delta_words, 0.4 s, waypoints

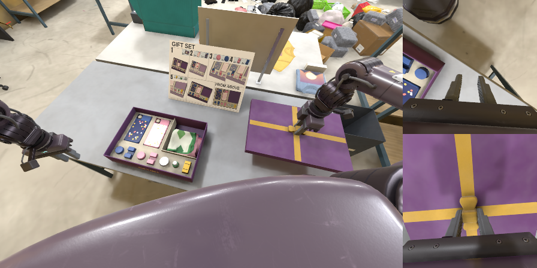R 413 553 340, 0 100 0, -24 0 -97, 28. L -500 548 211, 0 100 0, -97 0 -26, 30. Base. Head -14 60. Camera 685, 0 87 50, 100 0 0

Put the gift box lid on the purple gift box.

R left 38 up 15 near 47 tipaway 0 close 7 B500500500
